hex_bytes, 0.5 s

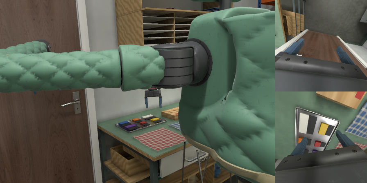R 94 435 1596, 1 99 -12, 90 -6 -43, 97. L -467 187 1116, 0 100 0, -83 0 -56, 110. Base. Camera 1346, -1 19 98, 100 6 0

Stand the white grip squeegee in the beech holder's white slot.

8876E188B7247074311E4800800800800800800000800800800
